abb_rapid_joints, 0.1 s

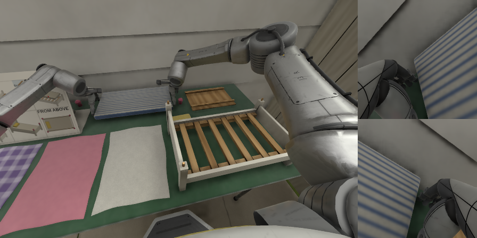R joints 96 41 -103 73 -106 50 -107, 763 -113 38, 0 3 -100, 99 -15 -1, 104, tips 9 -10 133, 25 113 135, 7 113 135, -11 113 132. L joints 59 54 -44 75 -133 71 -147, 771 330 41, 0 14 -99, -99 -11 -2, 104, tips 9 10 133, 25 -112 135, 6 -113 135, -11 -113 131. Torso joints 568. Base. Head -12 46. Camera 135 -16 507, 68 -14 -72, -21 -98 0
T_ROB_R: MoveAbsJ [96.3,41.5,-102.9,73.4,-106.4,50.4,-106.7], vmax, fine, tool0;
T_ROB_R: g_MoveTo 103.7;
T_ROB_R: Set_thumb [8.8,-10.0,133.0];
T_ROB_R: Set_index [24.9,112.7,134.6];
T_ROB_R: Set_middle [6.6,112.8,135.3];
T_ROB_R: Set_ring [-11.2,112.8,131.7];
T_ROB_L: MoveAbsJ [59.1,54.2,-43.9,75.5,-132.8,71.2,-146.7], vmax, fine, tool0;
T_ROB_L: g_MoveTo 103.7;
T_ROB_L: Set_thumb [8.8,9.9,133.1];
T_ROB_L: Set_index [24.9,-112.5,134.8];
T_ROB_L: Set_middle [6.5,-112.6,135.3];
T_ROB_L: Set_ring [-11.4,-113.2,131.3];
Set_torso [568.0];
Set_base [0.0,0.0,0.0];
Set_head [-11.9,45.9];

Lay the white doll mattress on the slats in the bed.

T_ROB_R: MoveAbsJ [96.3,41.1,-102.9,73.1,-106.3,50.5,-106.6], vmax, fine, tool0;
T_ROB_R: Set_thumb [9.2,-9.7,133.2];
T_ROB_R: Set_index [24.9,112.0,134.6];
T_ROB_R: Set_middle [6.6,113.0,135.3];
T_ROB_R: Set_ring [-11.2,112.4,131.6];
T_ROB_L: MoveAbsJ [59.1,54.0,-43.9,75.9,-133.5,71.4,-145.5], vmax, fine, tool0;
Set_base [0.1,-0.1,0.0];
